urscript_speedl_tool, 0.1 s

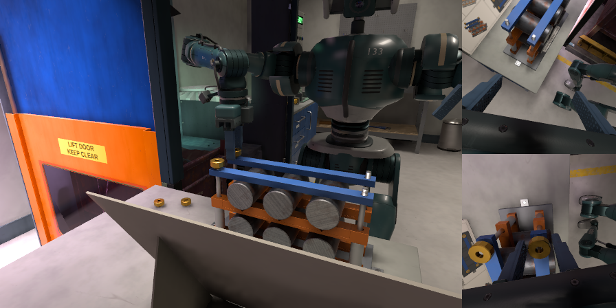R 4 215 662, 1 100 -1, 36 1 93, 40. L 422 113 522, -54 83 10, 18 0 98, 110. Base. Camera 417, -1 31 95, 100 2 0

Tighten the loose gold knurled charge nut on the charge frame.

speedl(in_tool([0.001, 0.005, 0.000, -0.05, 0.01, -0.65]), a=5) # right
rq_move(149) # right
speedl(in_tool([0.000, 0.000, 0.000, 0.00, 0.00, 0.00]), a=5) # left
rq_move(0) # left
set_base([0.000, 0.000, 0.00])
